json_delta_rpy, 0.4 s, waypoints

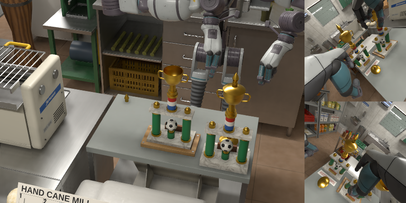R 648 56 350, -1 -2 -100, 99 14 -1, 40, tips 21 12 153, 22 92 155, 8 54 93. L 577 271 286, 0 0 -100, -94 34 0, 28, tips 24 -24 134, 25 -92 135, 9 -54 93. Base. Camera 2157 236 1273, -78 -22 -58, -27 96 0

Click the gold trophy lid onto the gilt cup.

{"right": {"position": {"x": -9.6, "y": 42.4, "z": -72.9}, "rotation": {"roll": 0.5, "pitch": -0.4, "yaw": 12.6}, "grip": 0.17, "thumb": {"thumb_x": 0.0, "thumb_y": 17.4, "thumb_z": 0.0}, "index": {"index_x": 0.3, "index_y": -6.1, "index_z": 0.0}, "middle": {"middle_x": 0.0, "middle_y": 0.0, "middle_z": 0.6}}, "left": {"position": {"x": -0.1, "y": 0.0, "z": -1.1}, "rotation": {"roll": 0.0, "pitch": 0.1, "yaw": 0.0}, "thumb": {"thumb_x": 0.1, "thumb_y": 0.1, "thumb_z": 0.0}, "index": {"index_x": -0.4, "index_y": -0.1, "index_z": -0.1}, "middle": {"middle_x": 0.0, "middle_y": 0.5, "middle_z": -0.5}}, "base": {"forward": -0.1, "left": 0.0, "turn_left": 0.0}}
